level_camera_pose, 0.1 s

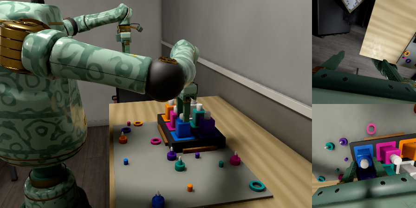R 86 326 813, -1 100 0, -26 0 96, 49. L -158 196 1328, 1 100 0, 24 0 -97, 110. Base. Camera 449, -1 33 94, 100 2 0
R522582453499600500474500596049 L460549582501600500524500403110 B500500500

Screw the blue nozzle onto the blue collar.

R520575449500600501466499594046
